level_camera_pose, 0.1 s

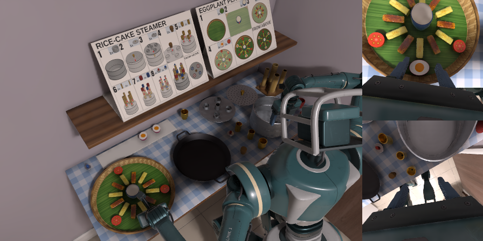R 454 903 829, 0 100 0, 95 0 32, 76. L -120 1044 454, -23 86 45, 89 0 46, 67. Base. Camera 1090, 0 74 67, 100 0 0
R614726457500600500595500532076 L470761364477586545589500546067 B500500500

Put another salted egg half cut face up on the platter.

L470759373474586544586500552067
